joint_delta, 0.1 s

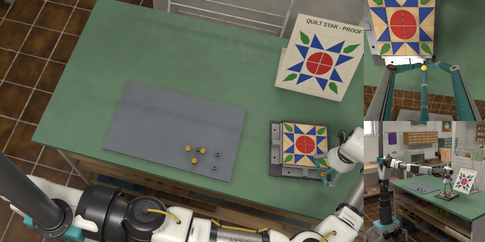R joints 71 91 -76 66 -87 83 -93, 400 -712 55, 0 0 -100, -37 -93 0, 13, tips 0 -13 199, 11 6 199, -11 6 199. Torso joints 325. Base. Camera -82 -333 1333, 39 10 -91, 25 -97 0

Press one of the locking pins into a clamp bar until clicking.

R496494497494502493499487t500516494i481487491m521486490 B500500500
